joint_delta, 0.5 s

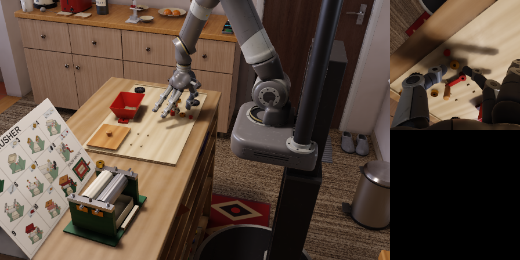R joints 2 25 -31 126 12 41 -113, 430 -207 58, 0 1 -100, 60 80 1, 35, tips 0 -30 176, 30 124 158, 0 28 178, -30 125 157. Torso joints 798. Base. Camera 37 1229 877, 19 -82 -53, -97 -25 4

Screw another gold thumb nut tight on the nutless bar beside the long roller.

R519533527504537452492499t500500500i500502498m500499500r500500501 B500500500
